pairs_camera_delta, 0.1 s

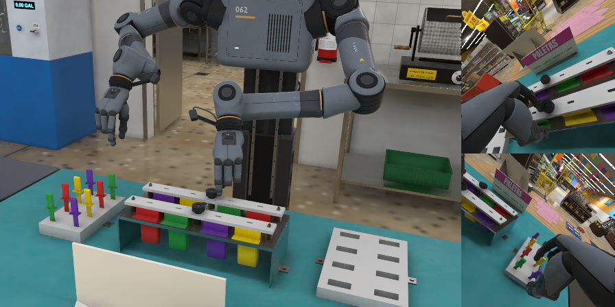R -317 -45 1312, -4 94 34, -33 31 -89, 27, tips 16 16 124, 26 76 125, 6 43 74, -13 40 66. L -19 81 1138, -1 94 34, -4 -34 94, 17, tips 16 -21 123, 25 -64 124, 6 -44 75, -13 -41 66. Base. Camera 622, 4 -94 -35

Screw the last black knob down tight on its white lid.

R: position x=-7 y=+4 z=+1 rotation rx=+0.1 ry=+0.1 rz=-0.3 grip=+1 thumb thumb_x=+0 thumb_y=+0 thumb_z=+0 index index_x=+0 index_y=+0 index_z=+0 middle middle_x=+0 middle_y=+0 middle_z=+0 ring ring_x=+0 ring_y=+0 ring_z=+0 | L: position x=-31 y=-6 z=+13 rotation rx=+0.1 ry=+0.8 rz=+1.3 grip=+6 thumb thumb_x=+0 thumb_y=+0 thumb_z=+0 index index_x=+1 index_y=-13 index_z=+2 middle middle_x=+0 middle_y=+0 middle_z=+0 ring ring_x=+0 ring_y=+0 ring_z=-1 | base forward=+0 left=+0 turn_left=+0.1
